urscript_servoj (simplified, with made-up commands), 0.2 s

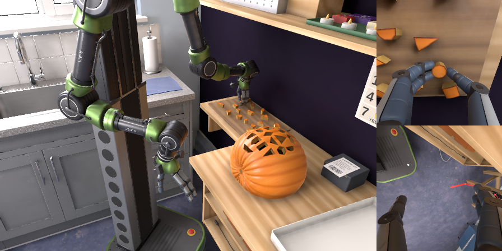R joints -7 -31 117 5 -107 16, 258 -203 67, 30 -6 -95, 94 -14 31, 126, tips 0 -75 146, 12 74 147, -12 74 147. L joints 63 10 71 -39 -70 -101, 231 664 33, 0 -1 -100, -67 74 -1, 21, tips 0 21 146, 12 -18 147, -12 -17 148. Torso joints 815. Base. Camera 626 -830 778, -39 76 -52, 90 45 -1
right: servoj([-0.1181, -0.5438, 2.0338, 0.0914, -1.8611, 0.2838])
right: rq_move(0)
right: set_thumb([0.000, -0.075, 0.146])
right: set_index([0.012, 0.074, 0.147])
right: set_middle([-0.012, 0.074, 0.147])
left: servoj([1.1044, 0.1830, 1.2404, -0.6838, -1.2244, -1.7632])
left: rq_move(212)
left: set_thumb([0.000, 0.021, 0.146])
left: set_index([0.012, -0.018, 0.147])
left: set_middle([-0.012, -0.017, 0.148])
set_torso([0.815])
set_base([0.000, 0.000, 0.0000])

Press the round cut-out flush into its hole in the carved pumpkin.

left: servoj([1.1052, 0.1792, 1.2456, -0.6833, -1.2253, -1.7649])
left: rq_move(241)
left: set_thumb([0.000, 0.017, 0.144])
left: set_index([0.012, -0.015, 0.146])
left: set_middle([-0.012, -0.013, 0.145])
set_base([0.000, 0.000, -0.0004])
